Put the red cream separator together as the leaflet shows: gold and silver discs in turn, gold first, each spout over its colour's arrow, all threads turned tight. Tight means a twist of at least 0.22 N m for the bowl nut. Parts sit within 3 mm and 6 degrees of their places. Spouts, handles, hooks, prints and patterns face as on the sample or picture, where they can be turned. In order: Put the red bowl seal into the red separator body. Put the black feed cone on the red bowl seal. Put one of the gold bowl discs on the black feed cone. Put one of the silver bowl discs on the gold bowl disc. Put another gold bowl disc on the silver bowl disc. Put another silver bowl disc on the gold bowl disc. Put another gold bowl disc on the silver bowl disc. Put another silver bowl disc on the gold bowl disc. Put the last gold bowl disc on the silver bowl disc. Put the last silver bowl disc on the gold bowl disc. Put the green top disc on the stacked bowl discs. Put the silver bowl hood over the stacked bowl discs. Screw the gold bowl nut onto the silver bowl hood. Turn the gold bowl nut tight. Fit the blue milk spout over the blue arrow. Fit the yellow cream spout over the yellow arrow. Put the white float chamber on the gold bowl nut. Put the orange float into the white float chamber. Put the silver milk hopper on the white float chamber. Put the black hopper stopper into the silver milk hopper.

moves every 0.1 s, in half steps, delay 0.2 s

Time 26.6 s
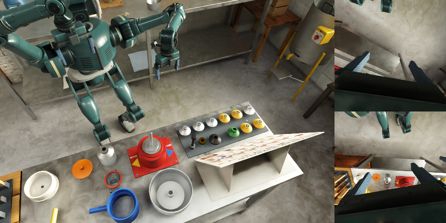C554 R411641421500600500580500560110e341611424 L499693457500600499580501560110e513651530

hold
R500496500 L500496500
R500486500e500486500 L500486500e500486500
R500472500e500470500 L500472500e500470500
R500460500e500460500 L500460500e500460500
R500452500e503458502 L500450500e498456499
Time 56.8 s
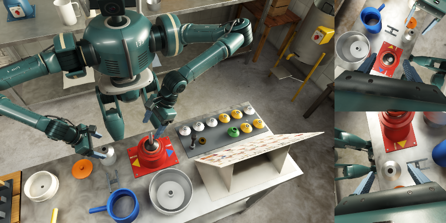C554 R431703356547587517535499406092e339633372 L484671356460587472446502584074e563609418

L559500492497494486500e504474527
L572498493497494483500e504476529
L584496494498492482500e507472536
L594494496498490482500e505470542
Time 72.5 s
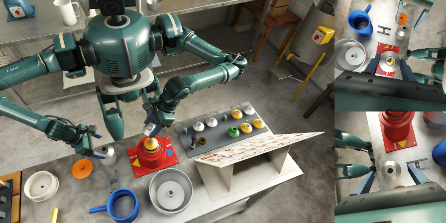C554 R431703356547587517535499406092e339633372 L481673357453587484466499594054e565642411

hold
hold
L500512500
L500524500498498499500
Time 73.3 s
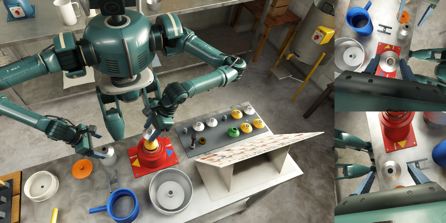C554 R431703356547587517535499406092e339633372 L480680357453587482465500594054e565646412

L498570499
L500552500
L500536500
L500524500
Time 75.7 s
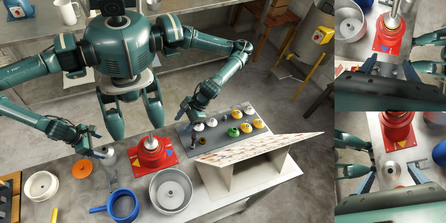C554 R431703356547587517535499406092e339633372 L517693375453587482465500594070e582649449

L588526548
L590526549
L590526549
L590528549
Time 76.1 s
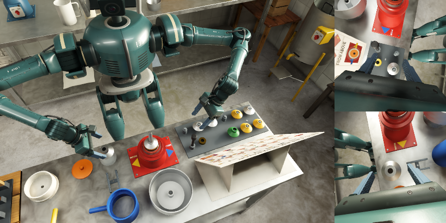C554 R431703356547587517535499406092e339633372 L535698385453587482465500594070e583647464

L590528549
L587526549
L589526551
L590526549
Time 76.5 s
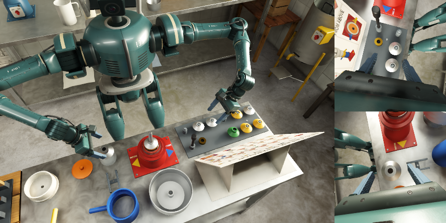C554 R431703356547587517535499406092e339633372 L558704397453587482465500594070e581642480

L588526548502502501500
L588526548
L582524546
L570522540
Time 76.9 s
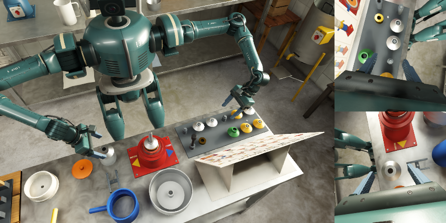C554 R431703356547587517535499406092e339633372 L575709406453586483466500594070e579640484

L548514525
L524508511
L508502506
L502500501
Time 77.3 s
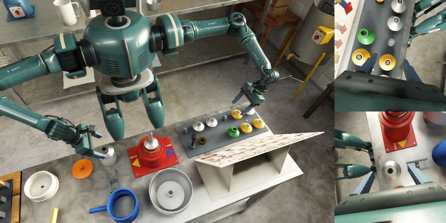C554 R431703356547587517535499406092e339633372 L589713414453586483466500594070e579640484

hold
hold
L501512496
L502524494
L502538497
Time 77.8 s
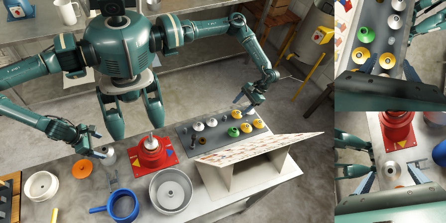C554 R431703356547587517535499406092e339633372 L589713414453587483466500594070e579640484

L501544498
L500536500
L500526500500500500475
L499514502
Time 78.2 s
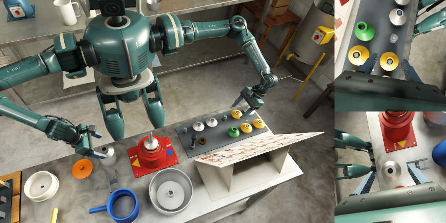C554 R431703356547587517535499406092e339633372 L590721413453587483466500594070e580643481

L500506500
hold
hold
hold
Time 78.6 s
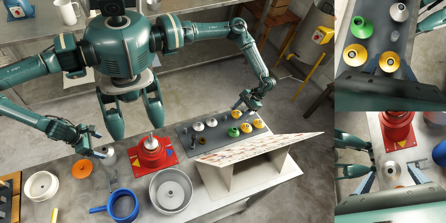C554 R431703356547587517535499406092e339633372 L590725413453587483466500594054e581644480

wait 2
L500486500
L500470500
L497458498
L489454495
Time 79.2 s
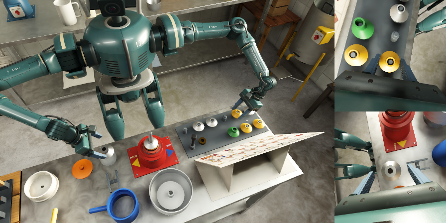C554 R432703356547587517535499406092e339633372 L590723413453587483466500594054e580644481

L466454482
L442456468500498500500
L424460458
L413462453
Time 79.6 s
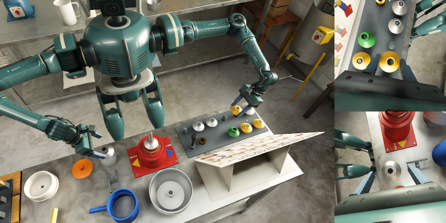C554 R431703356547587517535499406092e339633372 L584713410453587483466500594054e580641484

L413464453
L412462452
L412462452
L412464452
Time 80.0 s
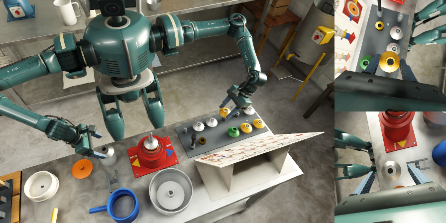C554 R431703356547587517535499406092e339633372 L565704400453587483465500594054e580641483

L410464451
L412462452
L412462452497500501500e507514440
L410462451
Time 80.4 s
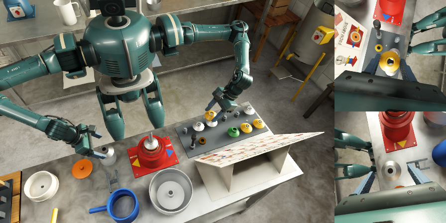C554 R431703356547587517535499406092e339633372 L545696390453587483465499594054e582644475

L412462452
L412464452
L409464453
L412462452
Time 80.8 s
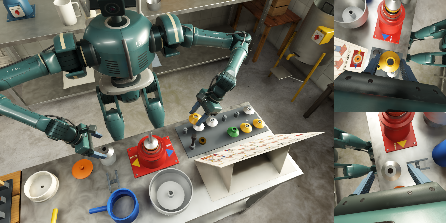C554 R431703356547587517535499406092e339633372 L523686378453587483466500594054e582649454

L413462453e475494401
L412462452e470488402
L412464452e463486405
L413466453
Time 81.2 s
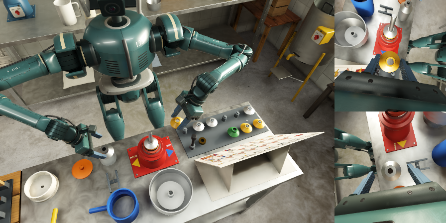C554 R431703356547587517535499406092e339633372 L503678368453587483466500594054e577648432

L417474456
L423484460
L449498472
L473510486
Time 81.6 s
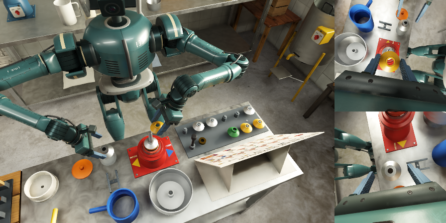C554 R431703356547587517535499406092e339633372 L484672358453587483466499594054e566645413

L491510496
L498504499
hold
hold
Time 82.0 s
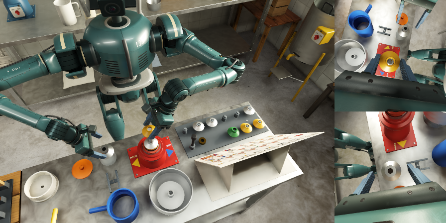C554 R432703356547587517535499406092e339633372 L480674356453587483466500594054e564646410

L502510501
L502522501
L499532502
L499540502498500499500
L501558503
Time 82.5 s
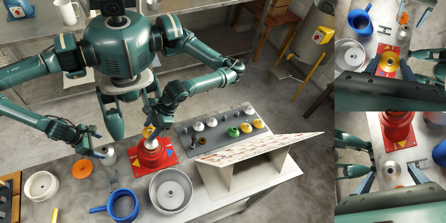C554 R431703356547587517535499406092e339633372 L481677356453586483466500594054e564648411

L500572500
L499564497
L500548500
L500534500
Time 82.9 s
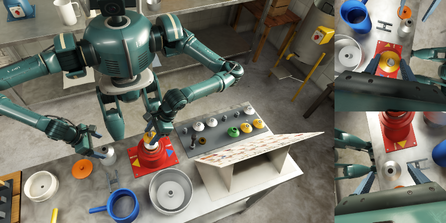C554 R431703356547587517535499406092e339633372 L480688357453587483466500594054e564654412

L500522500
L500512500
hold
hold
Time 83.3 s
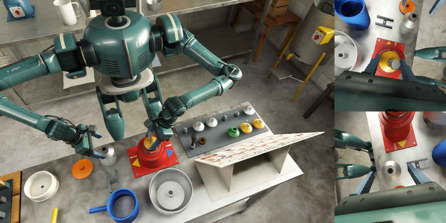C554 R431703356547587517535499406092e339633372 L480696356453586482465500594054e564657414

L500506500501500498516
hold
L500504500
hold
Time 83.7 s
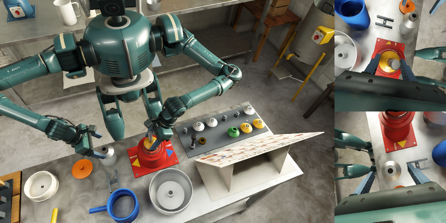C554 R431703356547587517535499406092e339633372 L480697357453587482465500594055e564658414

L500496500
L500488500
L503476502
L519466508
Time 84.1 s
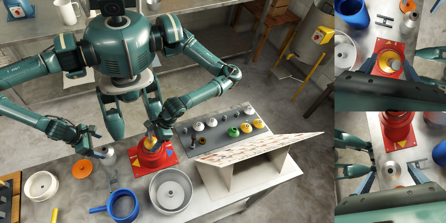C554 R431703356547587517535499406092e339633372 L480697356454587483465500594070e564657413

L536464517
L560472533
L578482548
L584498557502500501500
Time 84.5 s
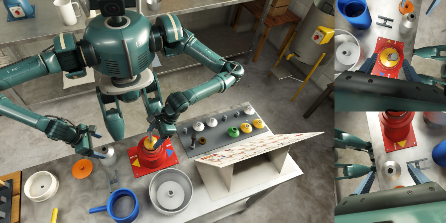C554 R431703356547587517535499406092e339633372 L485690358454587482465501594070e567655416

L586510558
L586522558
L582528558e529484604
L579532558
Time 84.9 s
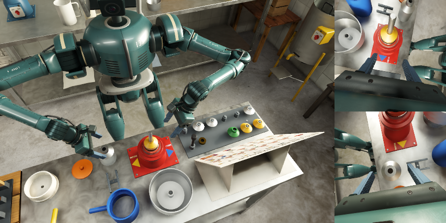C554 R431703356547587517535499406092e339633372 L503689370453587482465500594070e578653436

L581536559
L578540555
L573548552
L565558547
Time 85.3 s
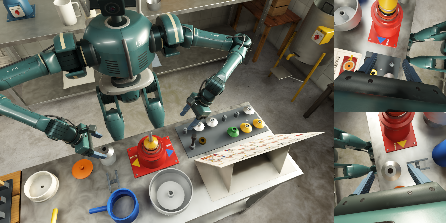C554 R431703356547587517535499406092e339633372 L521696383453587482465501594070e582649459

L552562538
L532552524
L515538510
L503520502
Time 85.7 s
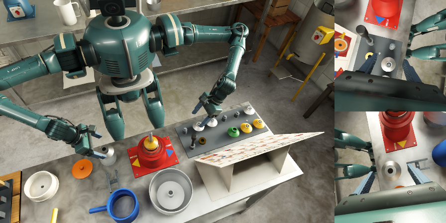C554 R431703356547587517535499406092e339633372 L536708393453587482465501594070e582646474

hold
hold
hold
hold
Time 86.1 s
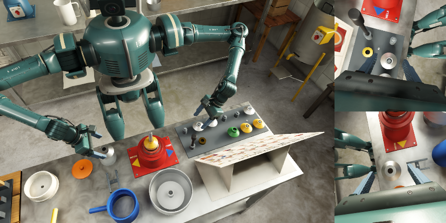C554 R431703356547587517535499406092e339633372 L537714394454587482465501594070e582647475

L500512500
L500526500502502501500
L500538500
L499544502
L499536502
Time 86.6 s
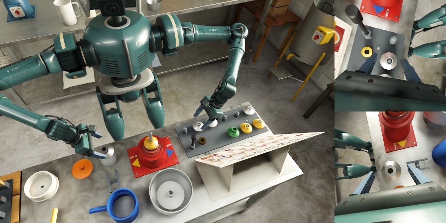C554 R431703356547587517535499406092e339633372 L537716394453587483466500594070e582648474

L500524500500500500475
L500514500
hold
hold
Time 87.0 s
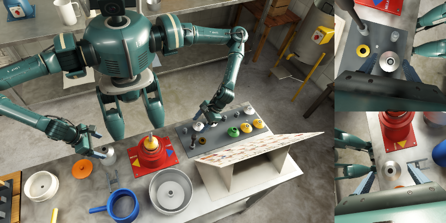C554 R431703356547587517535499406092e339633372 L537724394453587483466500594066e582650472

L500500500
hold
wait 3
L500486500
L500468500
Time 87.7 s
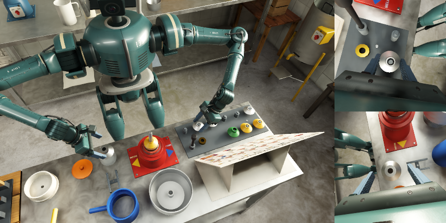C554 R431703356547587517535499406092e339633372 L537725394453587483466500594054e582651472

L498442496
L491420492
L475412483
L459414472
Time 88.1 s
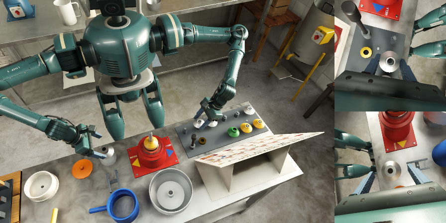C554 R431703356547587517535499406092e339633372 L537713394453587483466500594054e582647473

L446422461
L440430457e505504436
L432438454
L427444451
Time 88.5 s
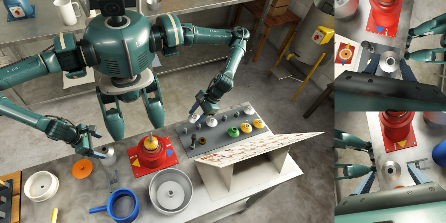C554 R431703356547587517535499406092e339633372 L527697387453587484466499594054e582648468

L425448450
L427450448
L423454446497498501500
L421458446
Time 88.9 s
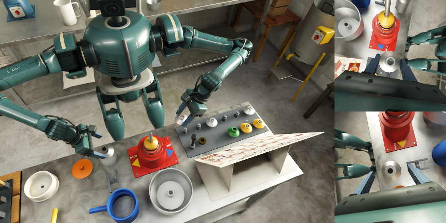C554 R431703356547587517535499406092e339634372 L509683375453587484466499594054e580649443

L421460446e461482404
L422464447500500500500
L425472450
L434484455
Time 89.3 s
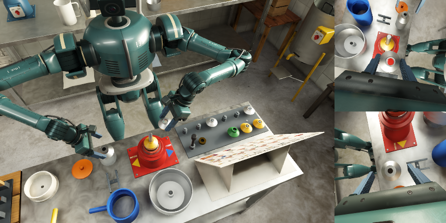C554 R431703356547587517535499406092e339633372 L493675365453587483466500594054e574647426

L457500471
L477510484
L492510494
hold
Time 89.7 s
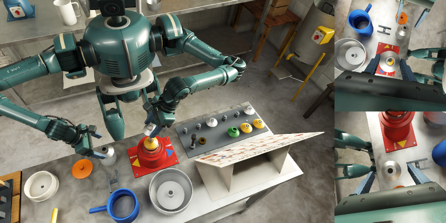C554 R431703356547587517535499406092e339633372 L481673357453587484466499594054e565645411

hold
hold
L502510501
L501520503
L499530502
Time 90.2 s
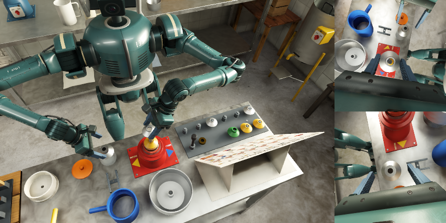C554 R431703356547587517535499406092e339633372 L480674357453587483466500594054e564646410

L500538500
L500554500
L501566503
L500560500
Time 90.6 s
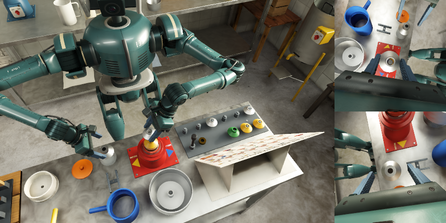C554 R431703356547587517535499406092e339633372 L480680357453587483466500594054e564649411

L500544500
L500530500498500499500
L500522500
L500510500
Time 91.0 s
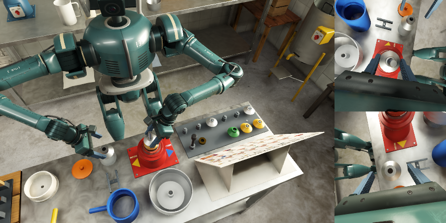C554 R431703356547587517535499406092e339633372 L480692357453587483466500594054e564655413

hold
hold
L500504500500500500516
hold
